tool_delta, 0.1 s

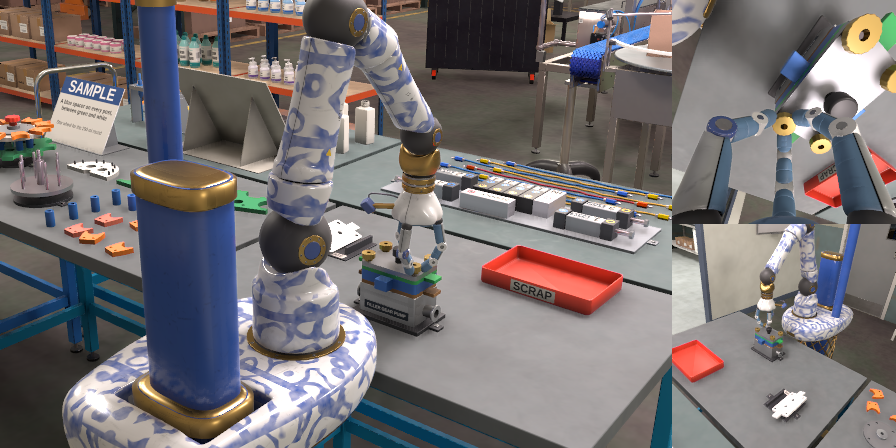R 152 649 1472, 0 100 1, 53 0 85, 20, tips 0 -18 146, 15 10 146, -15 9 146. Base. Camera 784, 0 36 93, 100 -1 0

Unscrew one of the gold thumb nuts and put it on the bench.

R500500499500500438485t500511494i486489491m515491491 B500500500
